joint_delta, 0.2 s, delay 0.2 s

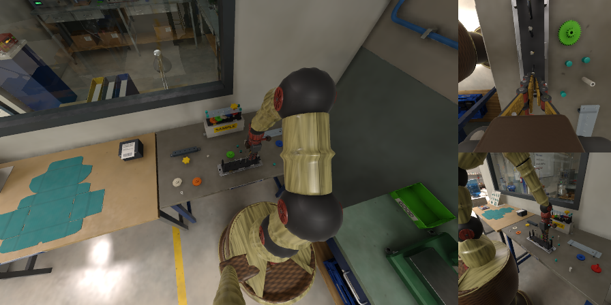R joints 14 6 40 105 0 29 -102, 468 -111 71, -1 0 -100, 100 -4 -1, 4. Torso joints 273. Base. Camera 43 169 891, 51 -17 -84, -31 -95 0

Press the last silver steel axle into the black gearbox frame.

R500507504497499491501496 B500500500
